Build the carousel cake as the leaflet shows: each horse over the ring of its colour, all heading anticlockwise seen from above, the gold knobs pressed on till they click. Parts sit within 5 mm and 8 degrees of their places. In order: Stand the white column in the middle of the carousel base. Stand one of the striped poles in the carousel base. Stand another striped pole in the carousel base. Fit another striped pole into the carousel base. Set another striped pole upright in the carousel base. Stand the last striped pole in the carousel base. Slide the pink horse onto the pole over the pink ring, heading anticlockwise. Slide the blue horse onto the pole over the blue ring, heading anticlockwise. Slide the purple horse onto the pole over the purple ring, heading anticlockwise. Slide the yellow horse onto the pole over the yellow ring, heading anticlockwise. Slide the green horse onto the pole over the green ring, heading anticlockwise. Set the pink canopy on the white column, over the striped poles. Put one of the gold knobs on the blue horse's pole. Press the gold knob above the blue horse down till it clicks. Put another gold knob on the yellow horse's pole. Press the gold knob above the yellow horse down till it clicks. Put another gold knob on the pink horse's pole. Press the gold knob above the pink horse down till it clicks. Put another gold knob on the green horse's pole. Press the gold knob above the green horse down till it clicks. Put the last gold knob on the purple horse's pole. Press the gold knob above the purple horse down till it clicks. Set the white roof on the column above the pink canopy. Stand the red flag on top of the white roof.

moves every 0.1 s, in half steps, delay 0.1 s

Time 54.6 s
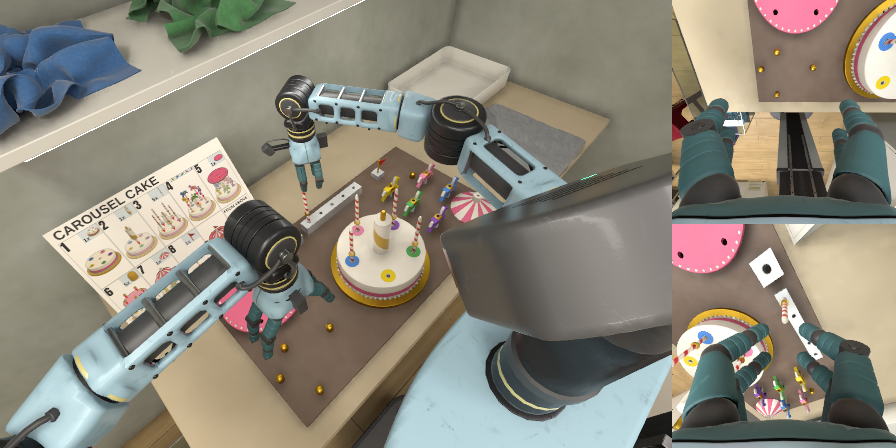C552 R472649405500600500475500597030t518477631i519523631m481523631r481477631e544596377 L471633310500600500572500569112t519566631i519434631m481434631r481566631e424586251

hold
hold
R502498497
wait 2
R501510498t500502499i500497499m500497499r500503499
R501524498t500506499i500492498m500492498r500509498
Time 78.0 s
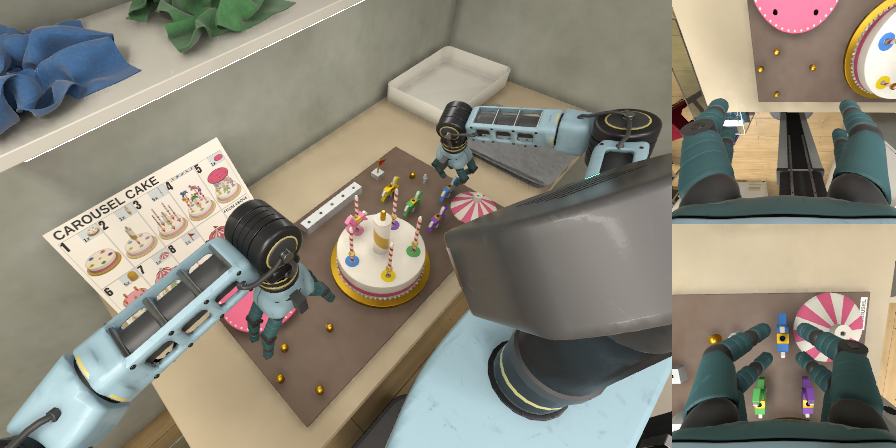C552 R570674430523595521569499428026t518479631i519521631m481521631r481479631e615602371 L471633310500600500572500569112t519566631i519434631m481434631r481566631e424586251

hold
R500512500t500498500i500502500m500502500r500498500
R500528500
R500544500502500501500
R499552497
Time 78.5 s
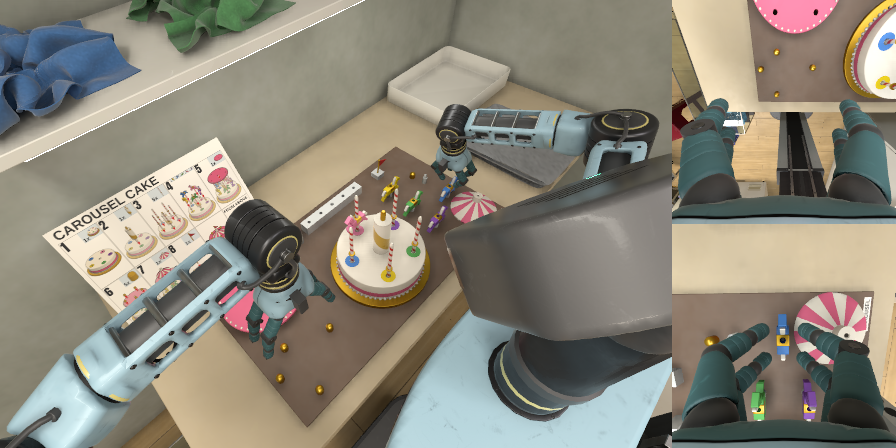C552 R570678430523595521569499428029t518477631i519523631m481523631r481477631e614603372 L471633310500600500572500569112t519566631i519434631m481434631r481566631e424586251

R499546497501498503500
R501532498
R501516498
hold
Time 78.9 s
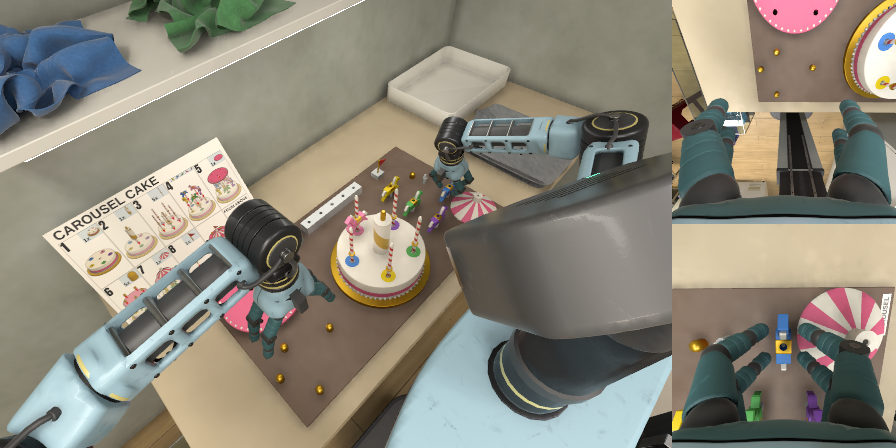C552 R570685430522595521570500429030t518477631i519523631m481523631r481477631e612604373 L471633310500600500572500569112t519566631i519434631m481434631r481566631e424586251

hold
hold
R499498497t500506500i500495500m500494500r500504500
R499500497
Rm500494500r500504500
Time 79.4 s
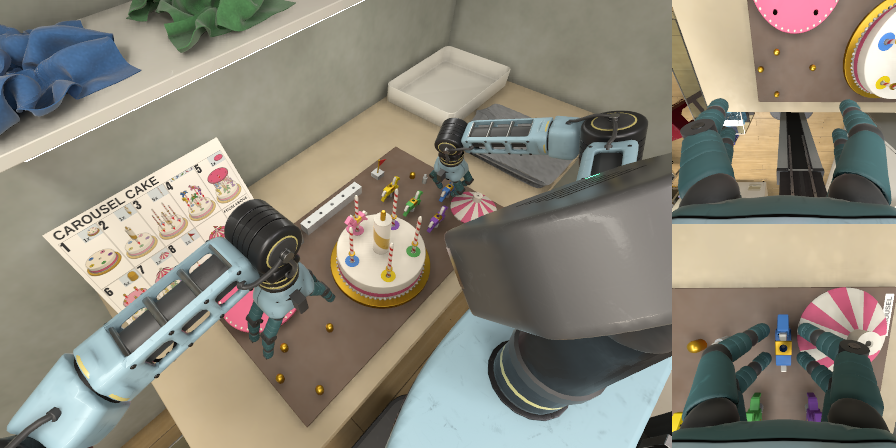C552 R570686430521595522570500429026t518479631i519521631m481521631r481478631e612604373 L471633310500600500572500569112t519566631i519434631m481434631r481566631e424586251

Rt500506500i500495500m500494500r500504500
Rt500506500i500495500m500494500r500504500
Rt500506500i500495500m500494500r500504500
Rt500506500i500495500m500494500r500504500
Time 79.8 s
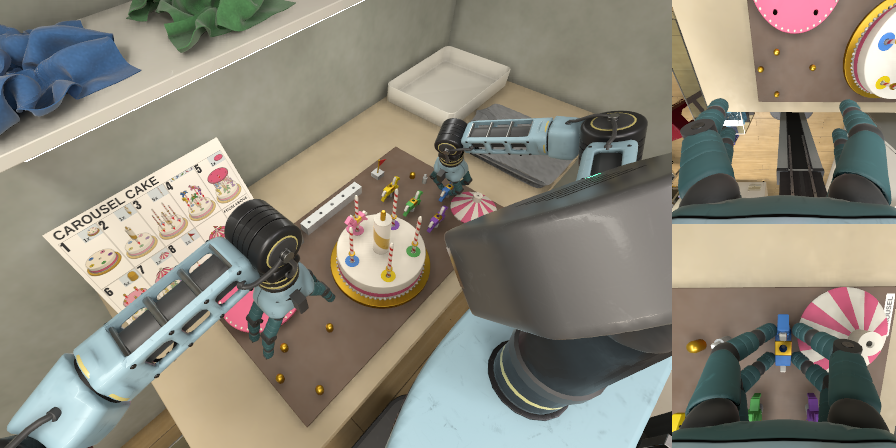C552 R570686430521595522570500429013t518486631i519516631m481515632r481482631e612604373 L471633310500600500572500569112t519566631i519434631m481434631r481566631e424586251

Rt500506500i500495500m500499499r500499500
Rt500502499i500499499m500496498r500502499
R499494497t500505497i500492497m500490496r500509497
R499478497t500509495i500486493m500484493r500516494
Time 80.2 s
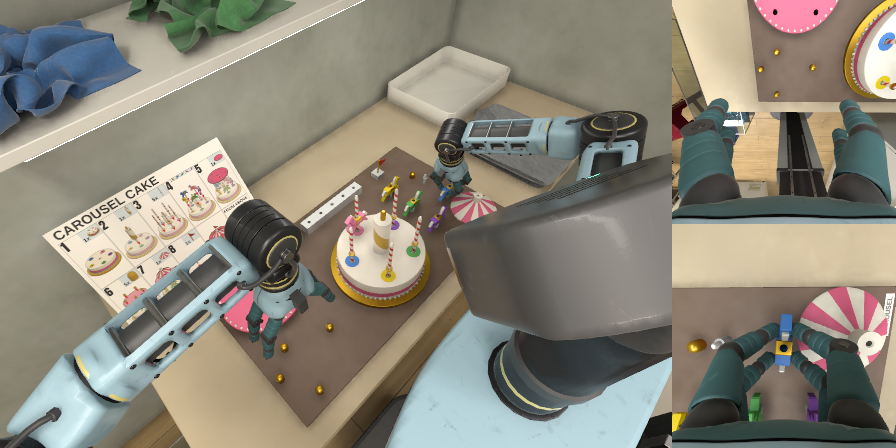C552 R570686430521595522570500429009t518489632i519514631m481514631r481482631e612604373 L471633310500600500572500569112t519566631i519434631m481434631r481566631e424586251

R499454497500502500500t500511495i500483493m500481492r500518493
R497420493500512500500i500484493
R492394490500522500500
R480376483500534500500
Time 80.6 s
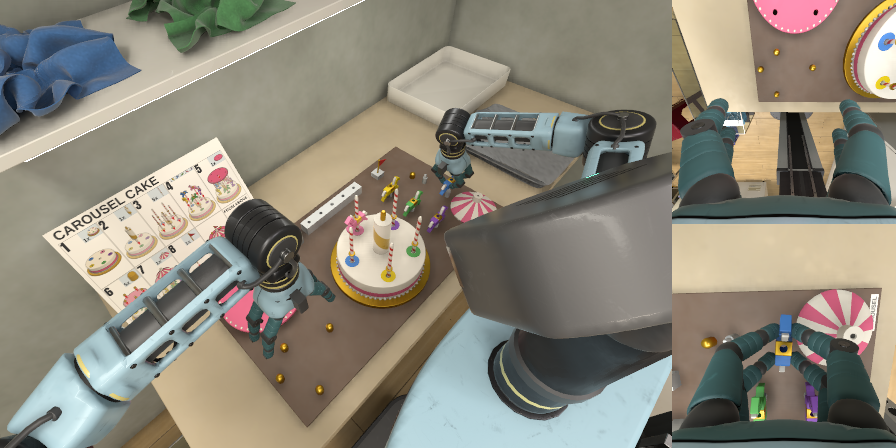C552 R569677430522595521567501426007t518490631i519513631m481513631r481484631e614603372 L471633310500600500572500569112t519566631i519434631m481434631r481566631e424586251

R471370472500544500500
R455374459499552497500
R442382446499558497500e458476528 Le500500500
R426396433498562499500e446472532
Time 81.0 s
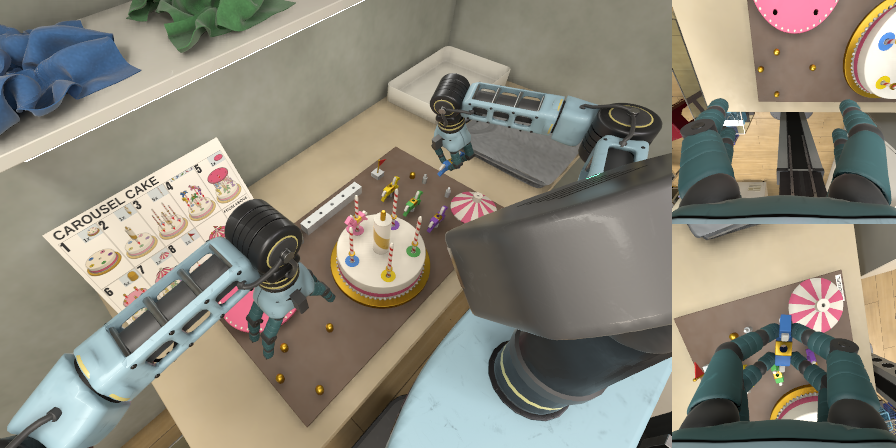C552 R564655425527595515546501411007t518490631i519513631m481513631r481484631e613601372 L471633310500600500572500569112t519566631i519434631m481434631r481566631e424586251

R417408425498566499500
R410422418498570499500
R406436413498572499500
R401448410498572499500e426470526
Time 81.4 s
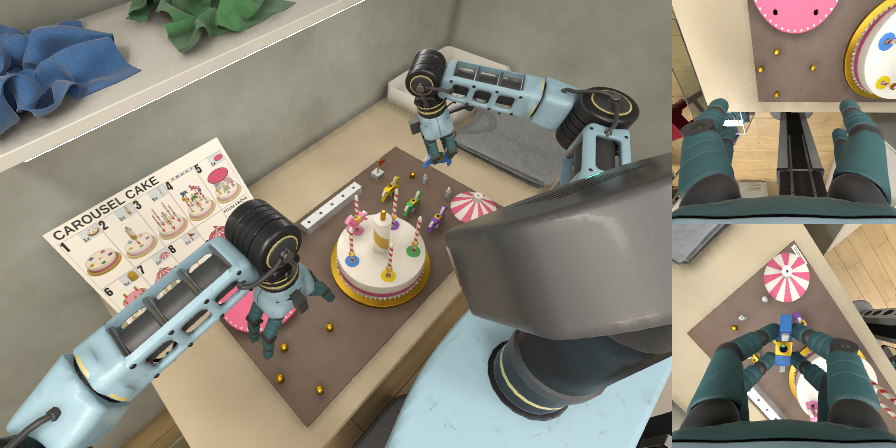C552 R550640412530595503507501400007t518490631i519513631m481513631r481484631e604596378 L471633310500600500572500569112t519566631i519434631m481434631r481566631e424586251

R399458406498574499500e421466523
R397466405498574499500e426452514
R397472402500572500500e426442507
R397474402500570500500e430444502
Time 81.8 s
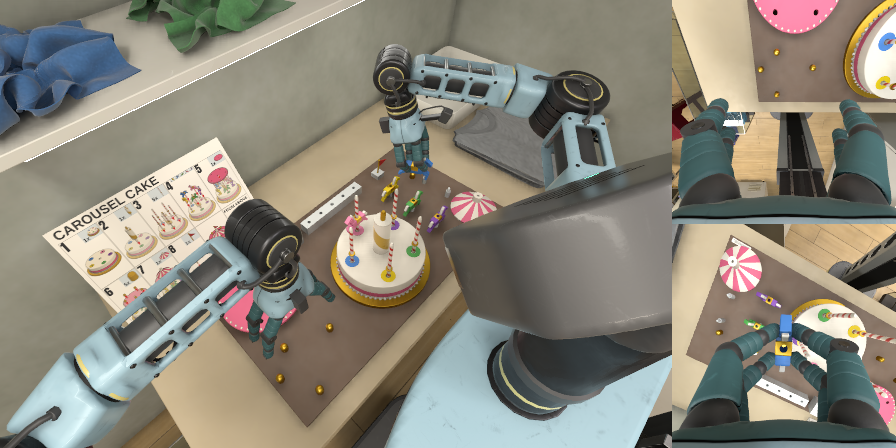C552 R530632394528595489460501409007t518490631i519513631m481513631r481484631e588588382 L471633310500600500572500569112t519566631i519434631m481434631r481566631e424586251

R397476402499570502500e429454499
R397476402499566502500e427466498
R397478402497562501500e427472495
R397482402497556501500
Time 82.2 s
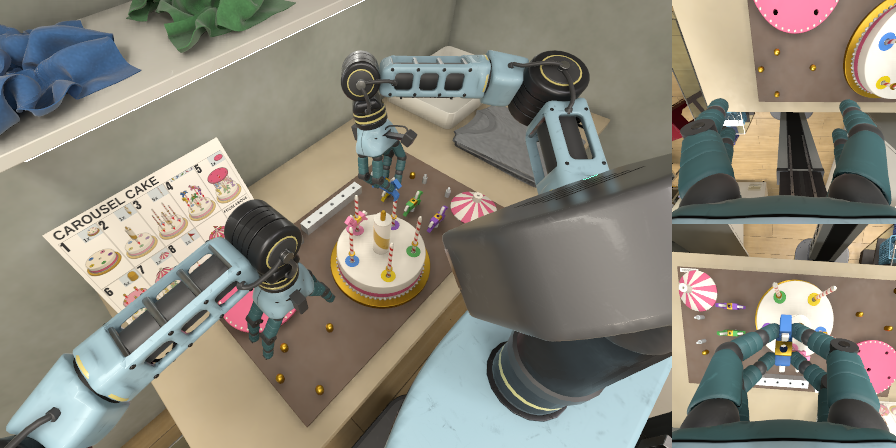C552 R514629379523595480431502428007t518490631i519513631m481513631r481484631e579582382 L471633310500600500572500569112t519566631i519434631m481434631r481566631e424586251

R399490406499550502500
R411514416499540502500
R429538433499530502500
R457552456498520503500
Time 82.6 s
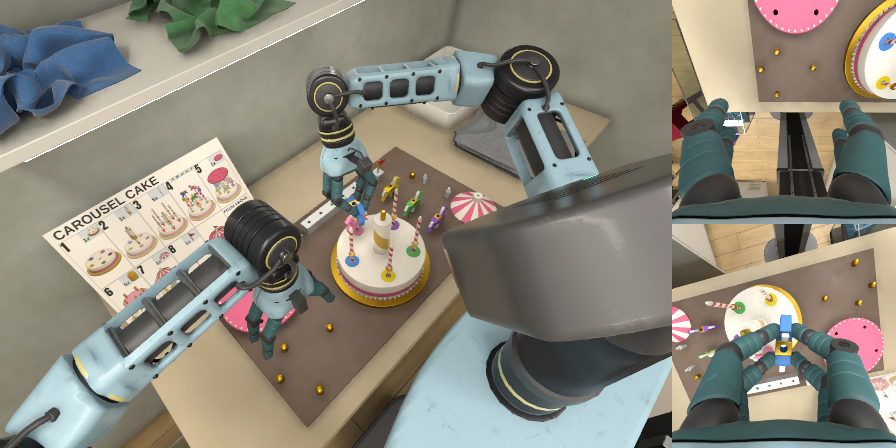C552 R497628364517595474413502450007t518490631i519513631m481513631r481484631e566578380 L471633310500600500572500569112t519566631i519434631m481434631r481566631e424586251

R481554478
R495542492
R501528498
hold
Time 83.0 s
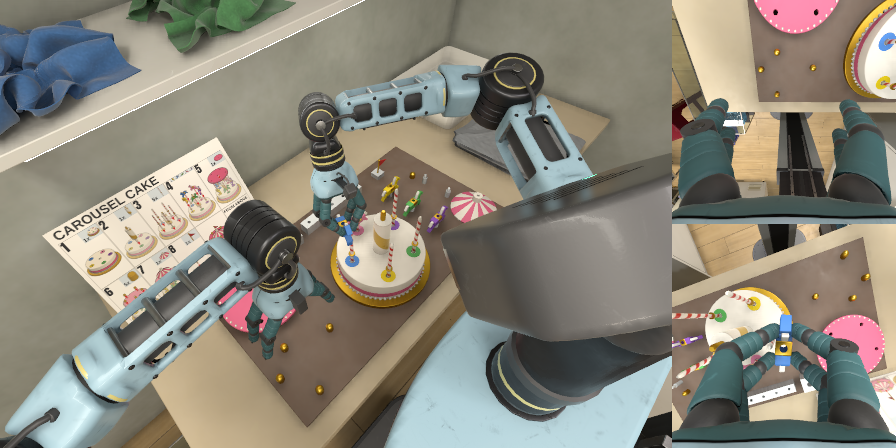C552 R493637360514595473410500456007t518490631i519513631m481513631r481484631e561581380 L471633310500600500572500569112t519566631i519434631m481434631r481566631e424586251

hold
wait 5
R503500499
hold
hold
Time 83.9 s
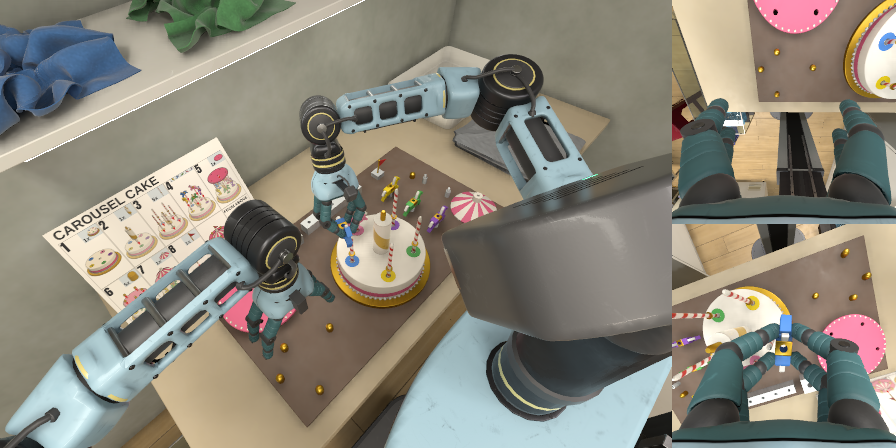C552 R493638360514595472410500456007t518490631i519513631m481513631r481484631e562582380 L471633310500600500572500569112t519566631i519434631m481434631r481566631e424586251

hold
R510500507500496500500
R517502514500490500500
R522506521500488500500
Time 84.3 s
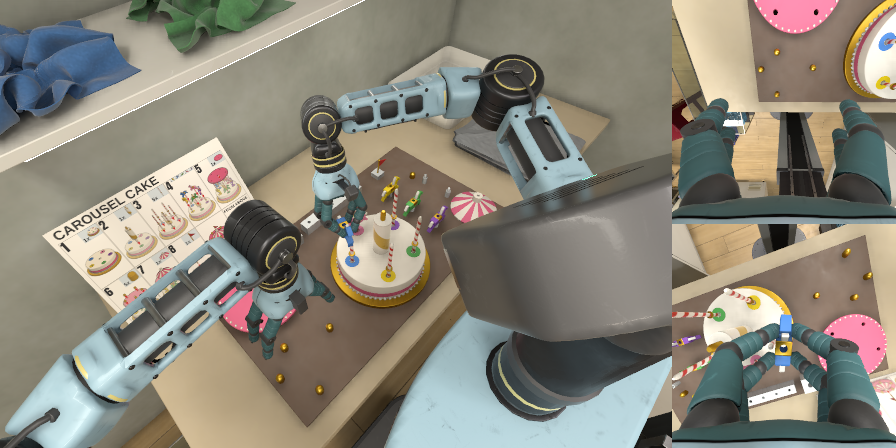C552 R493638361514595473411500455007t518490631i519513631m481513631r481484631e562582381 L471633310500600500572500569112t519566631i519434631m481434631r481566631e424586251

R522510521500488500500
R516514515
R508518505501496498500
R503520499
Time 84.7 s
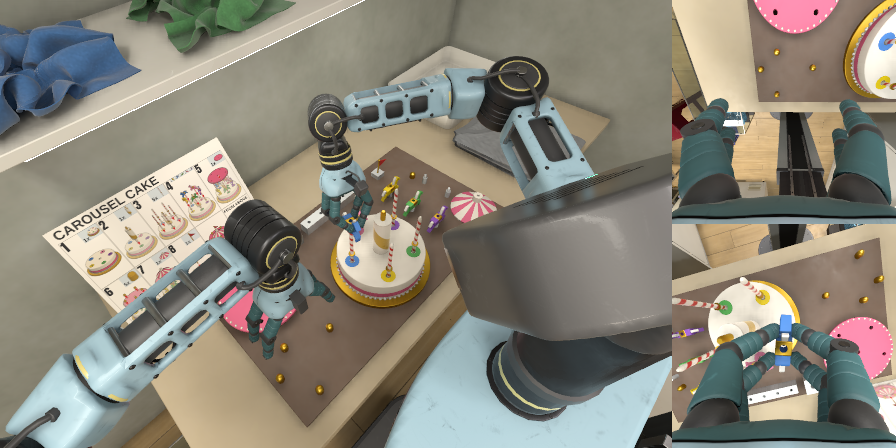C552 R497640365516595473414500449007t518490631i519513631m481513631r481484631e565583381 L471633310500600500572500569112t519566631i519434631m481434631r481566631e424586251

R499518497
hold
R501504498
hold
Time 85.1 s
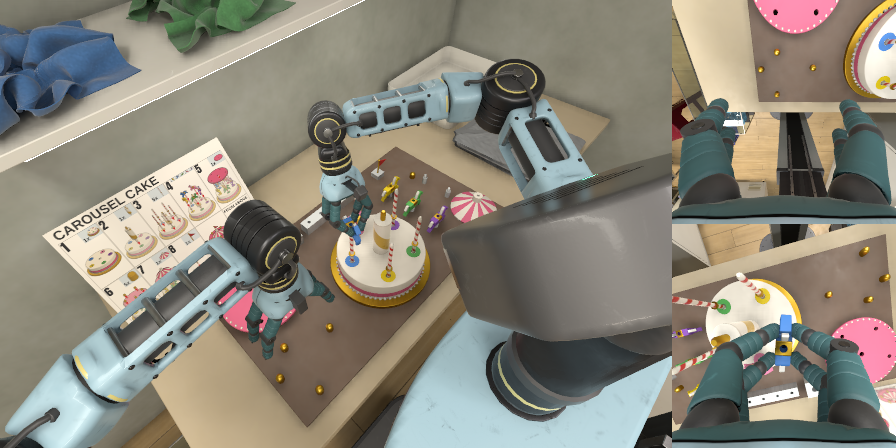C552 R497643365516595474414501449007t518490631i519513631m481513631r481484631e564584382 L471633310500600500572500569112t519566631i519434631m481434631r481566631e424586251

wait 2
R502514497t500509496m500483493
R501530498
R501550498
R501562498
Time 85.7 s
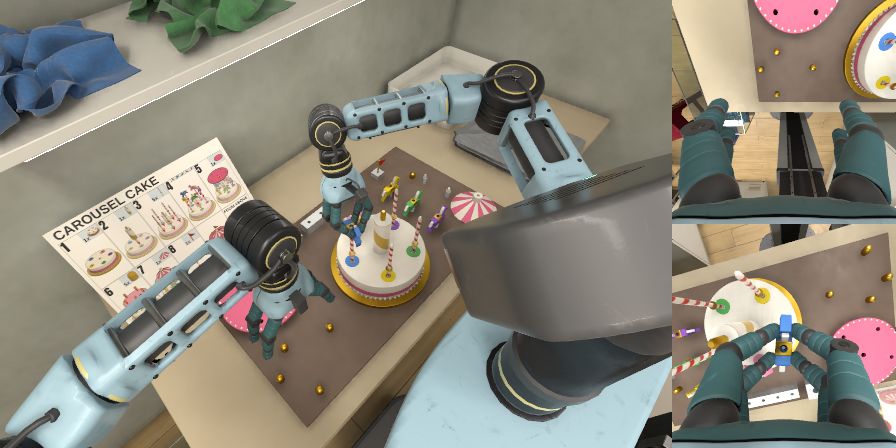C552 R497646365517595474414501449007t518490631i519513631m481513631r481484631e564585382 L471633310500600500572500569112t519566631i519434631m481434631r481566631e424586251

R501570498
R502572497
R502564497
R502550497
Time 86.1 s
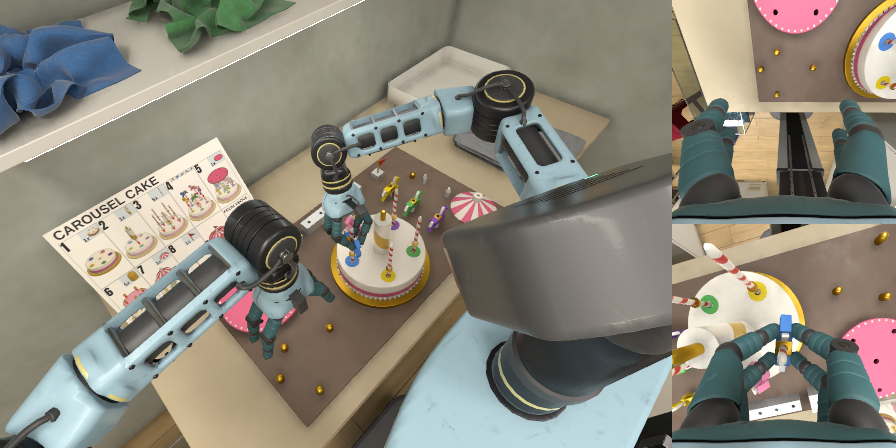C552 R497659365517595474414501449007t518490631i519513631m481513631r481484631e562591383 L471633310500600500572500569112t519566631i519434631m481434631r481566631e424586251

R501534498
R501522498
R501510498
hold
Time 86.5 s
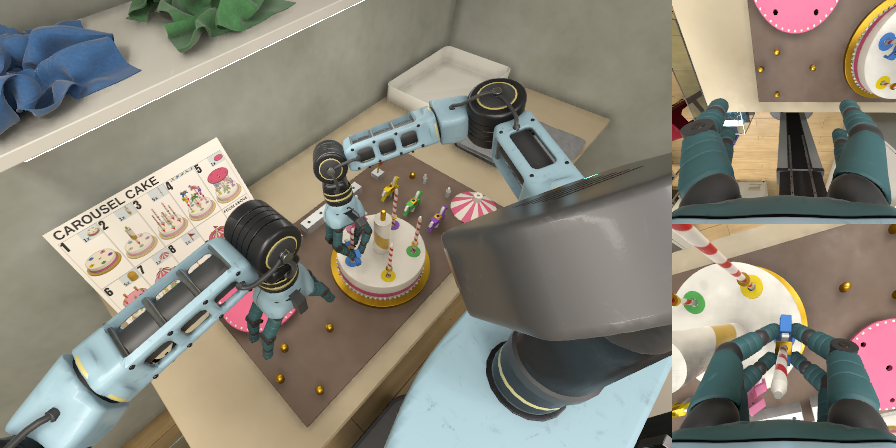C552 R497665365517595474414501449007t518490631i519513631m481513631r481484631e562593383 L471633310500600500572500569112t519566631i519434631m481434631r481566631e424586251

hold
Rt500507497i500488495m500487495r500513495
R503498499t500502499i500496498m500495498r500504498
Rt500499500i500501500m500501500r500499500
R501496498t500497500i500503500m500503500r500497500
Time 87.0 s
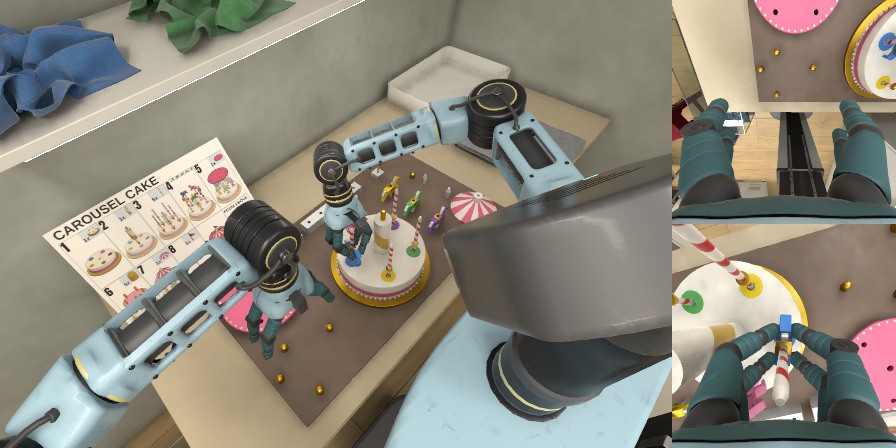C552 R497665365516595474414501449008t518489631i519513631m481513631r481483631e562593383 L471633310500600500572500569112t519566631i519434631m481434631r481566631e424586251

R501482498t500495500i500505500m500505500r500495500
R501464498t500490500i500509500m500508499r500492500e499478497
R501436498t500492500i500506500m500506499r500495500
R502414497t500495500i500503500r500501500
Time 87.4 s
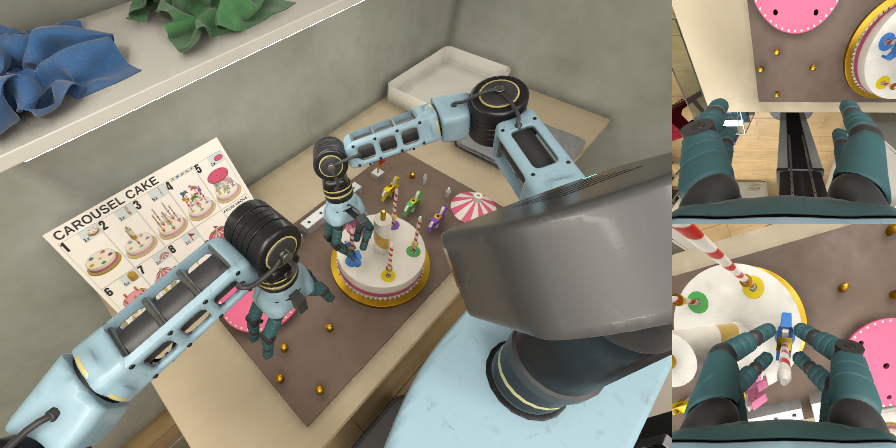C552 R497662365516595474414501449022t518482631i519519631m481519631r481477631e562592383 L471633310500600500572500569112t519566631i519434631m481434631r481566631e424586251

R499398497m500501500r500503500
R501396498
R501410498r500501500
R502428497
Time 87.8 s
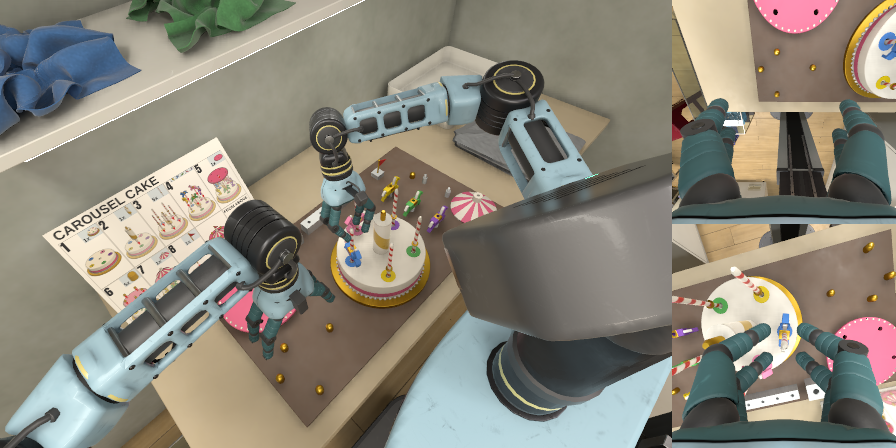C552 R497644365516595474414500449026t518479631i519521631m481521631r481479631e564585382 L471633310500600500572500569112t519566631i519434631m481434631r481566631e424586251

R501450498
R501468498
R501484498
hold
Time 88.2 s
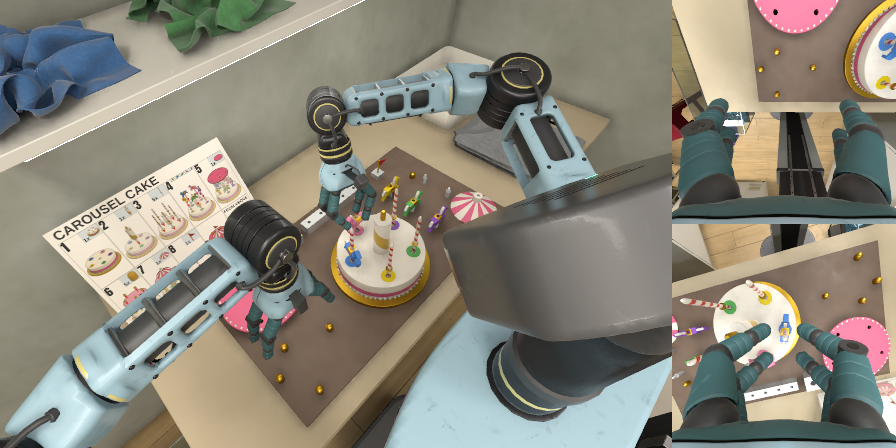C552 R497636365516595474414501449026t518479631i519521631m481521631r481479631e565581381 L471633310500600500572500569112t519566631i519434631m481434631r481566631e424586251

hold
hold
B500497501
B501487504
B502473508
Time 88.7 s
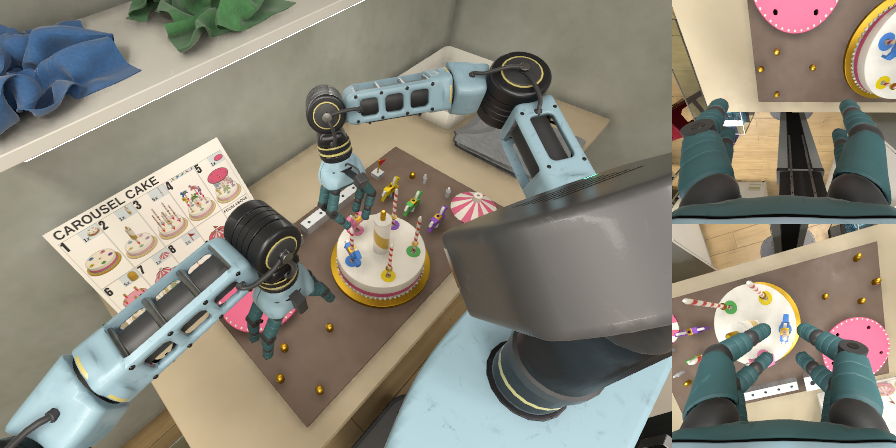C552 R497636365517595474414501449026t518479631i519521631m481521631r481479631e565581381 L471633310500600500572500570112t519566631i519434631m481434631r481566631e424586251

R507500504499500502500 B503460513
B504450515
B505445517
B505444517
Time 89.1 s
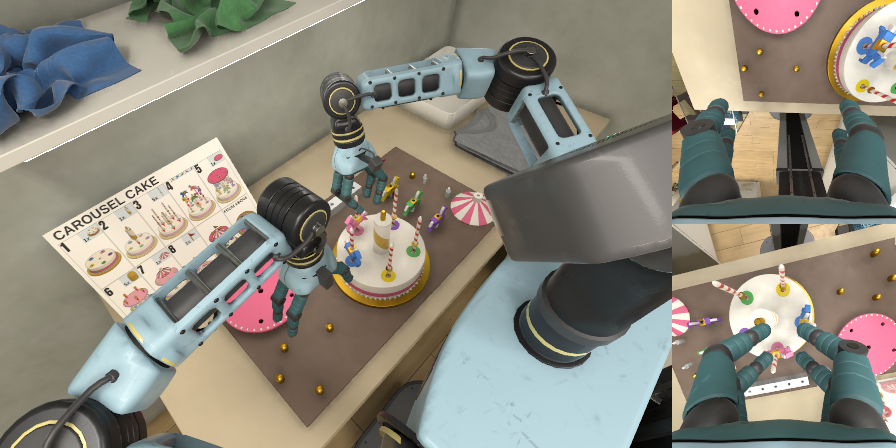C552 R505636377517595474416500446026t518479631i519521631m481521631r481479631e571581393 L482633321500600500569500572112t519566631i519434631m481434631r481566631e435586259

B505447517
B504454515
B503464511
B502477507
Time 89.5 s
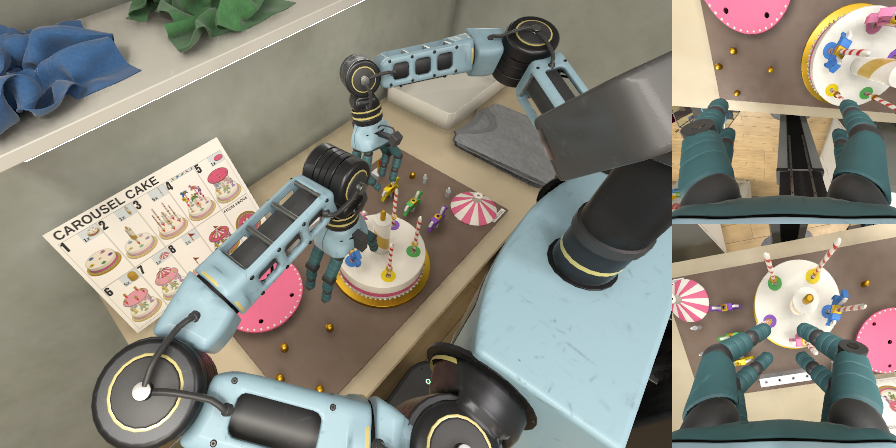C552 R514636392518595475419500442026t518479631i519521631m481521631r481479631e579581412 L493633335500600500566500575112t519566631i519434631m481434631r481566631e450586270

hold
hold
hold
hold
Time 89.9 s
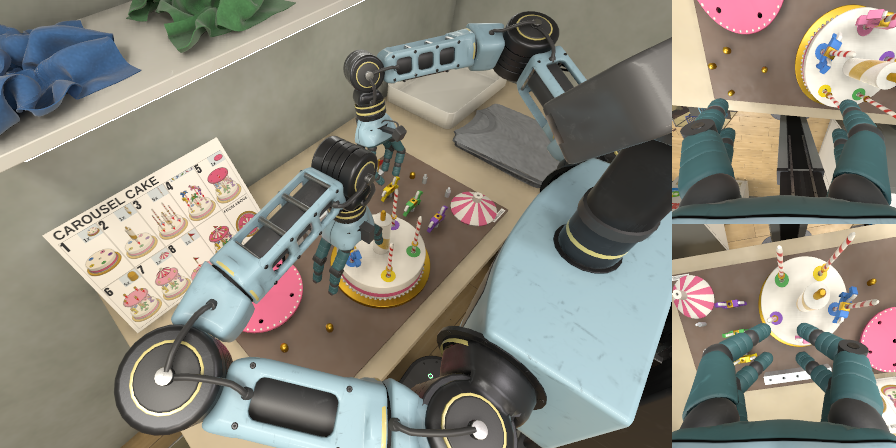C552 R515636393519595475419500441026t518479631i519521631m481521631r481479631e581581416 L495633337500600500565500576112t519566631i519434631m481434631r481566631e453586273

hold
hold
hold
hold
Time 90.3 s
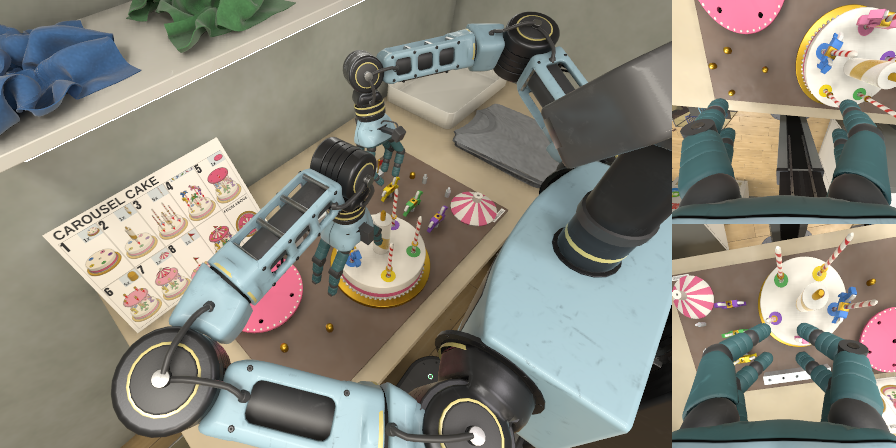C552 R515636394518595475419500441026t518479631i519521631m481521631r481479631e581581416 L495633337500600500565500576112t519566631i519434631m481434631r481566631e453586273

hold
R520498499500490500500t500493500i500508500m500507500r500492500 L487500480
R544498505500478500500t500489500i500511500m500511500r500488500 L472500463
R580500513500452500500 L444500435
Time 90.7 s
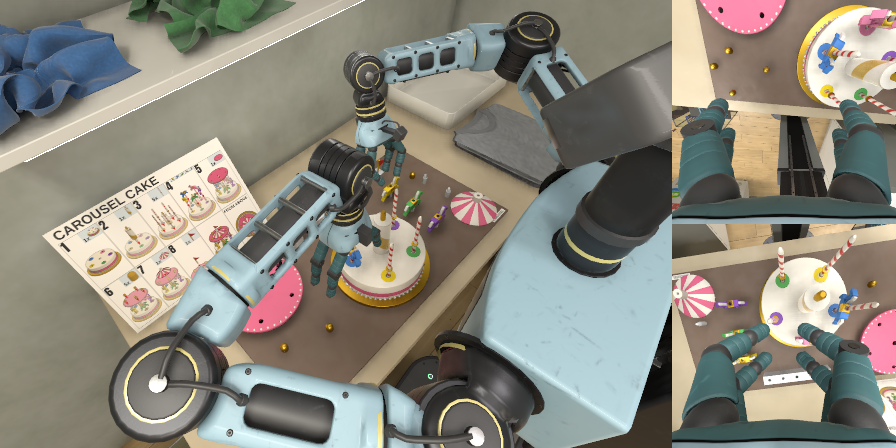C552 R516636394519595476421500439032t518476631i519524631m481524631r481476631e581581416 L493633336500600500565500576112t519566631i519434631m481434631r481566631e453586272

R606504516500428500500t500494500 L426498412
R618516517500404500500i500503500 L414498397
R618530517501392498500r500499500 L413498396
R606550516501386498500 L427500415
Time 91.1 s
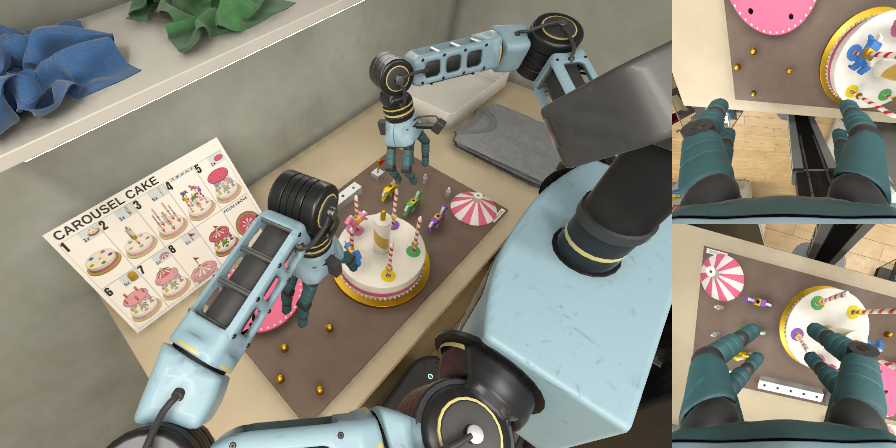C552 R534637397527595486455499411048t518468631i519532631m481532631r481468631e593583419 L481633321500600501565499576112t519566631i519434631m481434631r481566631e453590253

R595568516501384498500e561530501 L446500436
R580590513499384497500e557534501 L467500462
R567606510501386498500e549536498 L483500479
R549616505501396498500 L492500490
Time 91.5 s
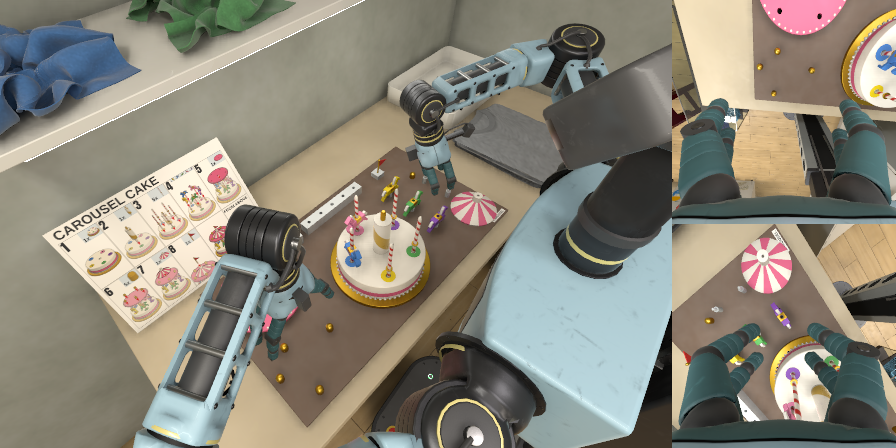C552 R550650401529595507524500403048t518468631i519532631m481532631r481468631e606589419 L471633310501600500565499576112t519566631i519434631m481434631r481566631e457593237

R535616501501410498500
R520596499500440500500
R509570497500466500500
R504542498
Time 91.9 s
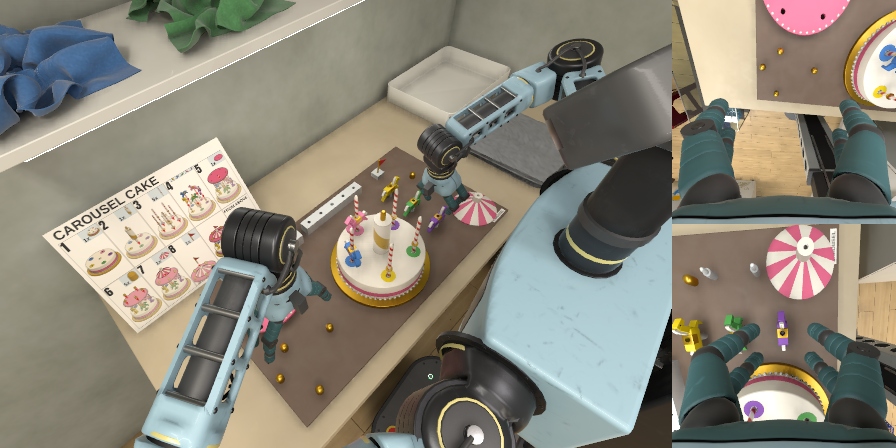C552 R556671401523595521568500427048t518468631i519532631m481532631r481468631e610597420 L471633309500600500565500576112t519566631i519434631m481434631r481566631e457594236

R501524498
R503512499
hold
hold
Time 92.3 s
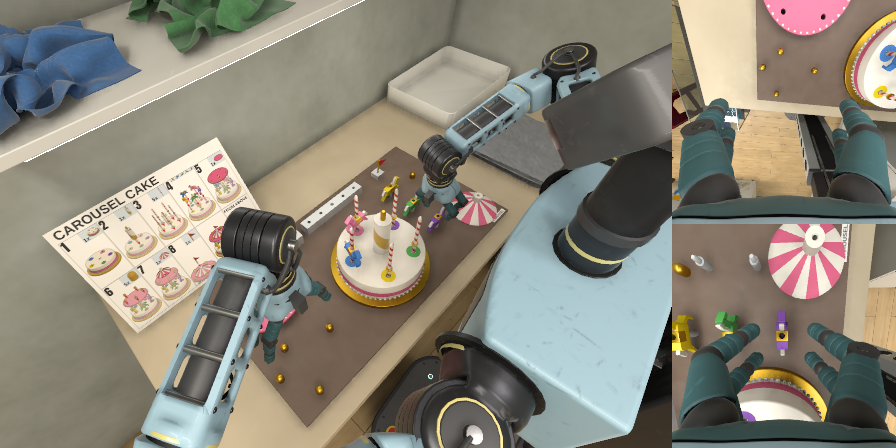C552 R556674402523595521570500428048t518468631i519532631m481532631r481468631e610598420 L470633309500600500565500576112t519566631i519434631m481434631r481566631e457594236

hold
R502514501t500505500i500495500m500495500r500505500
R502530501
R502548504t500505500m500495500r500505500
R504554505t500505500i500495500m500495500r500505500
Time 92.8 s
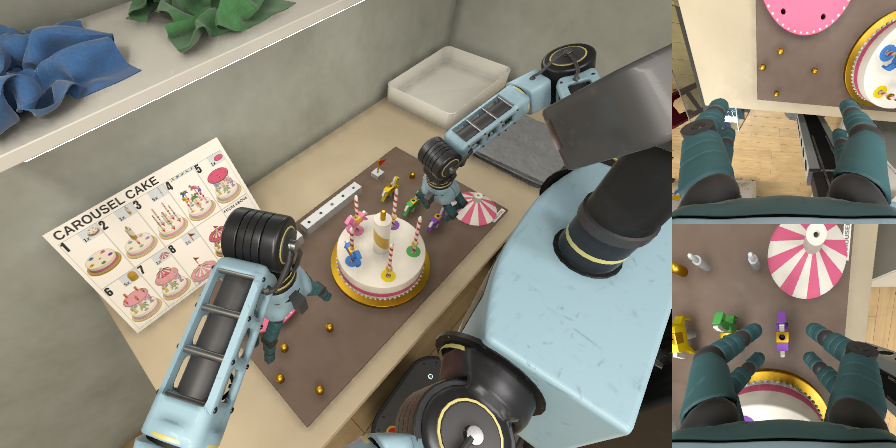C552 R556676402522595521569500428043t518471631i519530631m481530631r481470631e609599420 L471633309500600500565500576112t519566631i519434631m481434631r481566631e457594236

R504548505499498502500t500505500i500495500m500495500r500505500
R503534502t500505500i500495500m500495500r500505500
R502518501t500505500i500495500m500495500r500505500
Rt500505500i500495500m500495500r500505500
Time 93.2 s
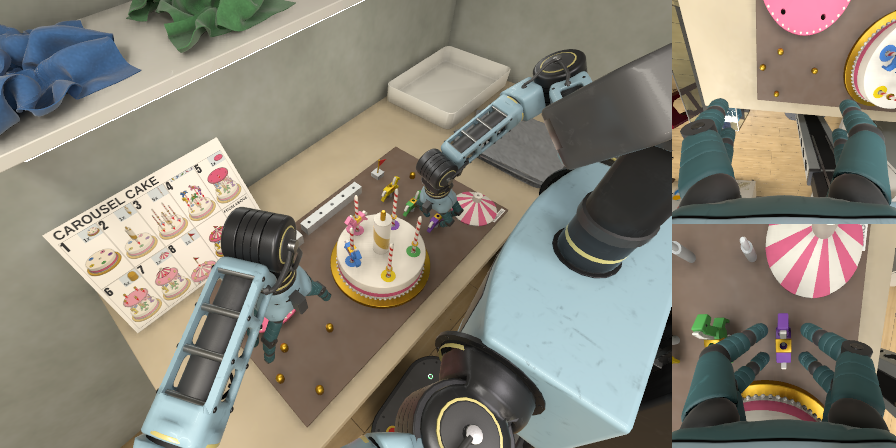C552 R556685403522595521570499428030t518477631i519524631m481524631r481476631e608602420 L471633309500600500565500576112t519566631i519434631m481434631r481566631e457594236

Rt500505500i500495500m500495500r500505500
Rt500505500i500495500m500495500r500505500
Rt500505500i500496500m500495500r500505500
Rt500505500i500496500m500495500r500505500
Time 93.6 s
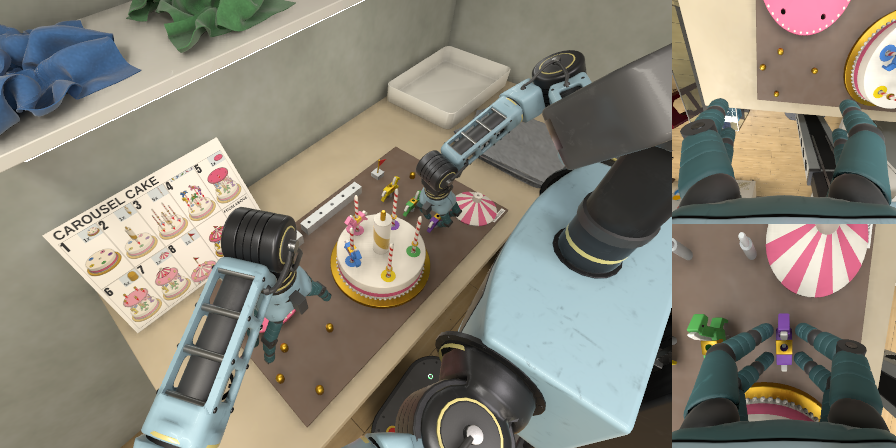C552 R556686403522595521570500429020t518482631i519519631m481519631r481481631e608602420 L471633309500600500565500576112t519566631i519434631m481434631r481566631e457594236

Rt500505500i500496500m500495500r500505500
Rt500505500i500496500m500499500r500500501
Rt500505500i500496500r500499500
Rt500500499i500498500m500500499
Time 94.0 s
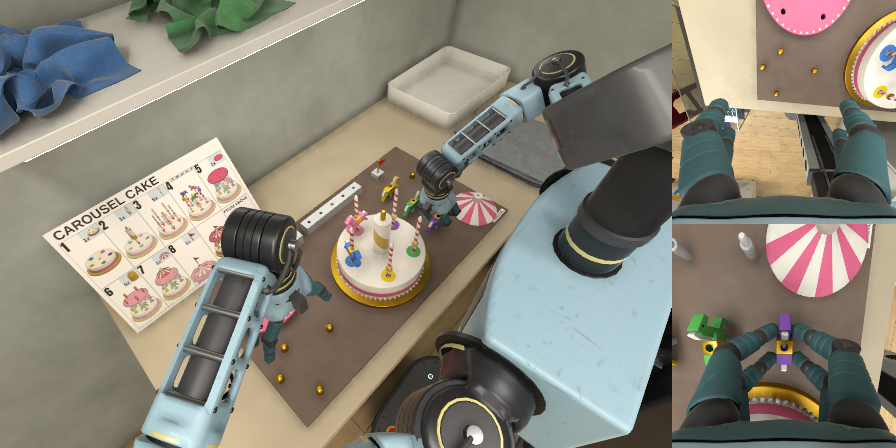C552 R556686403522595521570500429011t518488631i519515631m481516632r481484632e608602420 L471633309500600500565500576112t519566631i519434631m481434631r481566631e457594236

R503498499t500504498i500494498m500492497r500509497
R503494499t500508496i500488495m500486495r500515495
R501478498t500511495i500484493m500482493r500519493
R499456497r500517493
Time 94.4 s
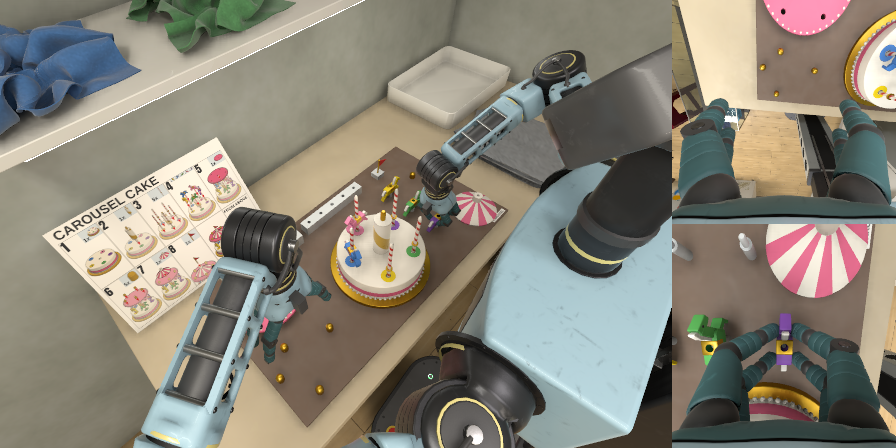C552 R556686403522595521570500429008t518489631i519513631m481515631r481485631e608602420 L471633309500600500565500576112t519566631i519434631m481434631r481566631e457594236

R495424497e509470497
R488398497500498500500t500509496
R473382494500486500500
R458382492501468498500
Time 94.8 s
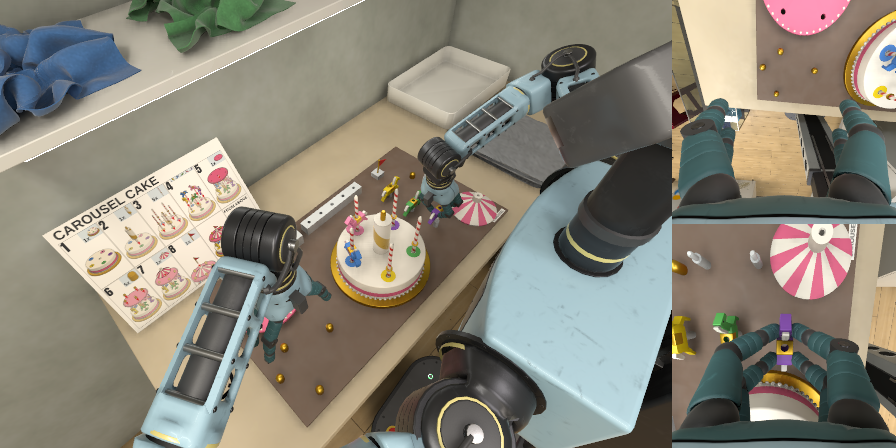C552 R555672403521595521571500429007t518490630i519513631m481515631r481486631e610596420 L471633309500600500565500576112t519566631i519434631m481434631r481566631e457593236

R453398488501440498500
R454416490501414498500
R458432492500398500500e503470495
R462442492500392500500
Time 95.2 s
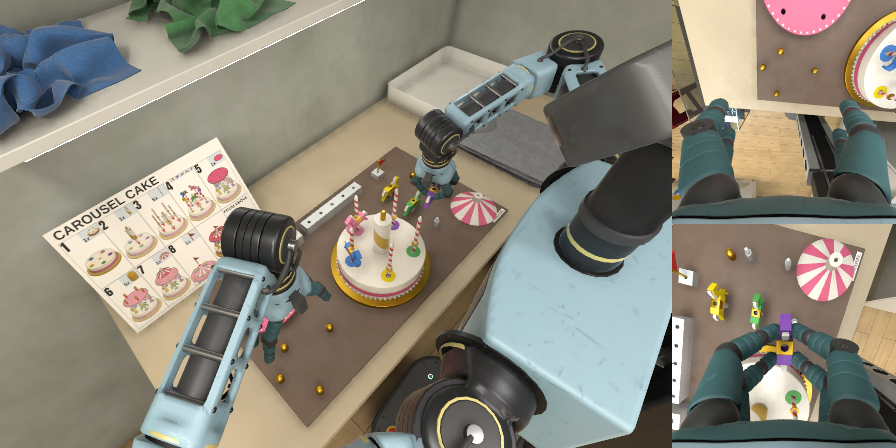C552 R547656401514595527588500453007t518490630i519513631m481515631r481486631e608591420 L470633309500600500565500576112t519566631i519434631m481434631r481566631e457593236

R462448492500392500500
R462452492500392500500
R461452494500392500500
R459452493500390500500
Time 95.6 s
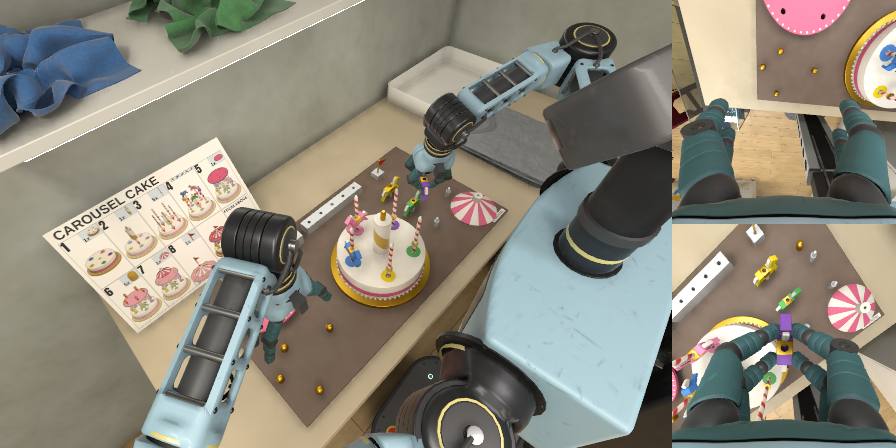C552 R540646400495595530599500517007t518490630i519513631m481515631r481486631e610588419 L471633309500600500565500576112t519566631i519434631m481434631r481566631e457594236

R457448493500392500500e520492494
R452446493500398500500
R449452494499420502500
R452468493501444503500
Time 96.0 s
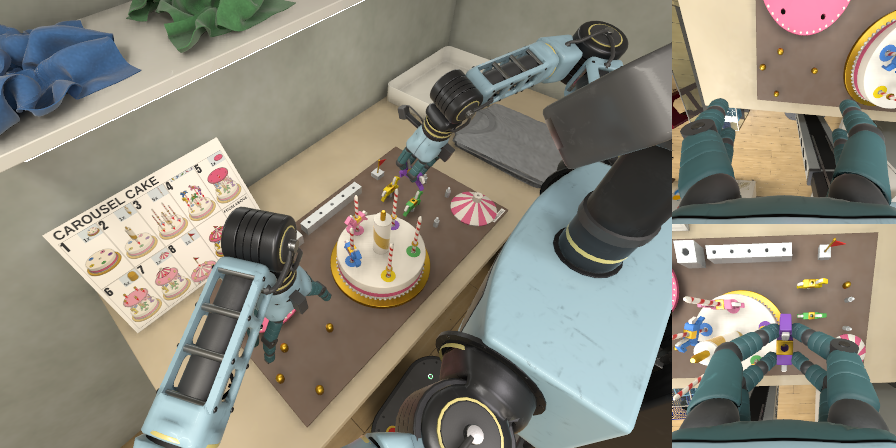C552 R530636399477595519563500578007t518490630i519513631m481515631r481486631e613586418 L471633309500600500565500576112t519566631i519434631m481434631r481566631e457594236

R466496494501468503500
R482522495
R497528498500496500500
R501522498
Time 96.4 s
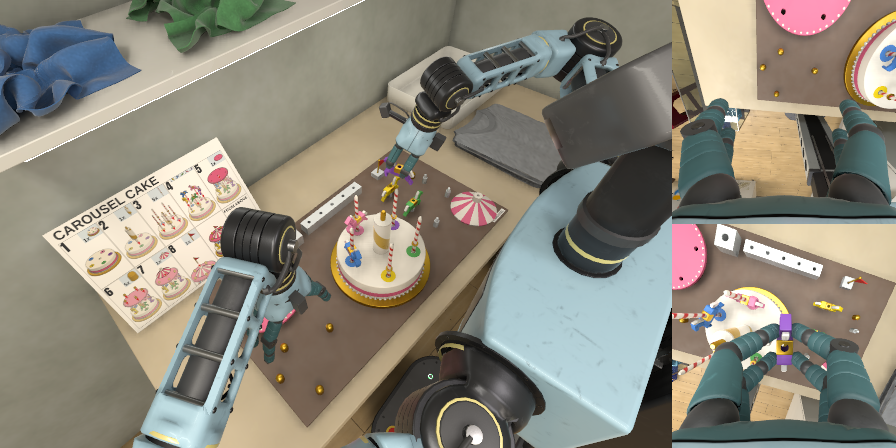C552 R524635398473595514547500589007t518490630i519513631m481515631r481486631e610586418 L470633309500600500565500576112t519566631i519434631m481434631r481566631e457594236

R503510499t500509497i500484493
hold
hold
hold
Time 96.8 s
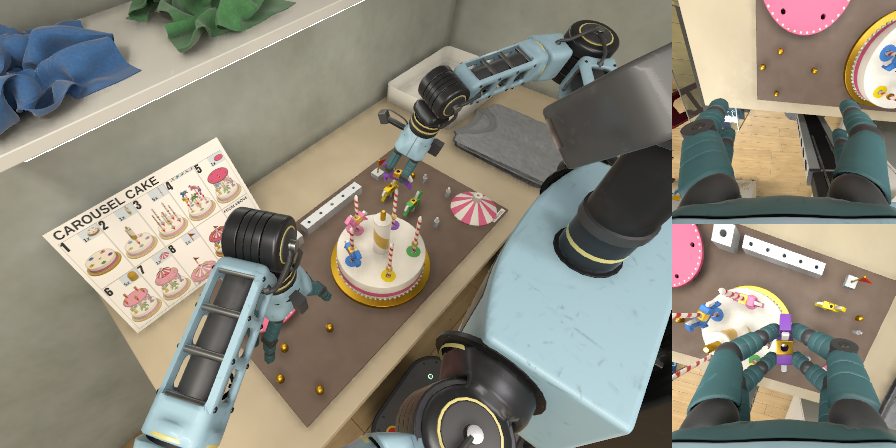C552 R524638398473595514546500589007t518490631i519513631m481515631r481486631e610587418 L471633309500600500565500576112t519566631i519434631m481434631r481566631e457594236

R500500486500498500500
R499502473500496500500
R497504465500494500500
R497508465
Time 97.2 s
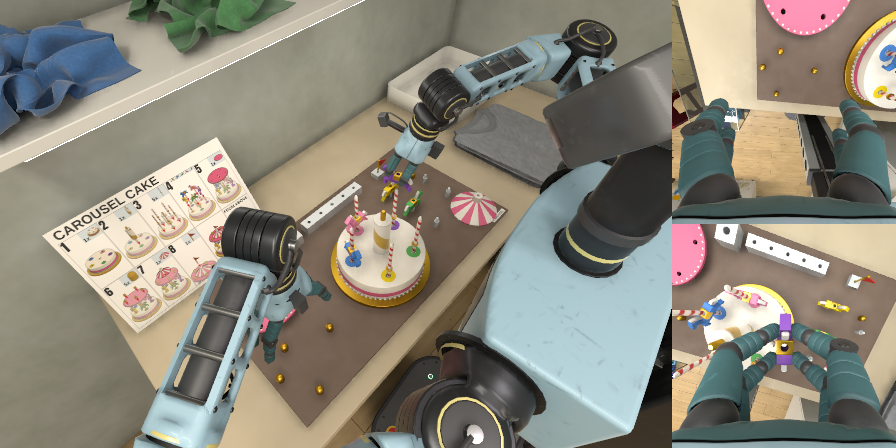C552 R524638395473595514545500589007t518490631i519513631m481515631r481486631e609587419 L471633309500600500565500576112t519566631i519434631m481434631r481566631e457594236

R497514475500496500500
R500520486
R500520496
R503518499499500502500 L503498499
